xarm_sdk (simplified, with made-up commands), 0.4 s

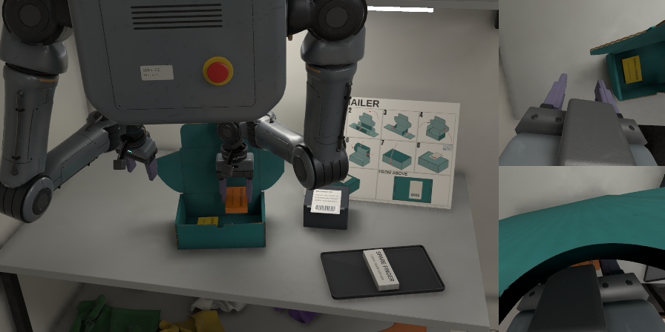R 382 -51 112, 0 0 -100, 0 -100 0, 56. L 401 194 191, 38 0 -92, -41 -90 -17, 55. Base. Camera -990 -120 994, 87 2 -50, 0 -100 -3
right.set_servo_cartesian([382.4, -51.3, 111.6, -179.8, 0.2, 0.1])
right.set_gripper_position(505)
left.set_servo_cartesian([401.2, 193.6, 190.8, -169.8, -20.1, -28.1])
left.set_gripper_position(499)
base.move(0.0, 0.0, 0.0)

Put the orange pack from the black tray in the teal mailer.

right.set_servo_cartesian([383.0, -51.8, 59.7, -179.8, 0.1, 0.1])
right.set_gripper_position(418)
left.set_servo_cartesian([401.2, 193.8, 190.9, -169.8, -20.1, -28.1])
base.move(0.0, 0.1, 0.0)
